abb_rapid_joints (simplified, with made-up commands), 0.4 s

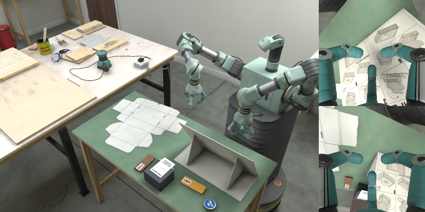R joints 133 45 -119 117 -92 97 123, 409 -227 214, 0 0 -100, 0 100 0, 37, tips 0 -26 132, 23 14 132, -23 14 132. L joints 149 15 -142 114 -55 63 126, 408 114 215, 0 1 -100, 0 100 1, 36, tips 0 26 133, 23 -13 132, -23 -13 132. Torso joints 283. Base. Camera 1357 687 1236, -48 -63 -62, -77 63 -4
T_ROB_R: MoveAbsJ [132.6,45.4,-118.8,117.5,-92.5,97.0,123.0], v10, fine, tool0;
T_ROB_R: g_MoveTo 36.8;
T_ROB_R: Set_thumb [0.0,-26.2,132.4];
T_ROB_R: Set_index [22.8,13.6,132.3];
T_ROB_R: Set_middle [-22.8,13.6,132.3];
T_ROB_L: MoveAbsJ [148.5,14.6,-142.4,114.4,-55.0,62.8,126.5], v10, fine, tool0;
T_ROB_L: g_MoveTo 36.1;
T_ROB_L: Set_thumb [0.0,26.3,132.7];
T_ROB_L: Set_index [22.6,-12.9,132.4];
T_ROB_L: Set_middle [-22.5,-12.7,132.4];
Set_torso [282.9];
Set_base [0.0,0.0,0.0];

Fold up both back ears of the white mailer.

T_ROB_R: MoveAbsJ [132.6,45.6,-118.9,117.5,-92.5,97.0,122.9], v60, fine, tool0;
T_ROB_R: g_MoveTo 36.9;
T_ROB_R: Set_thumb [0.0,-26.3,132.4];
T_ROB_R: Set_index [22.9,13.6,132.3];
T_ROB_R: Set_middle [-22.9,13.6,132.3];
T_ROB_L: MoveAbsJ [148.5,14.5,-142.4,114.4,-54.9,62.8,126.5], v60, fine, tool0;
T_ROB_L: g_MoveTo 37.0;
T_ROB_L: Set_thumb [0.0,26.2,132.7];
T_ROB_L: Set_index [22.8,-13.1,132.5];
T_ROB_L: Set_middle [-22.8,-12.8,132.5];
Set_base [-4.5,-28.6,0.8];
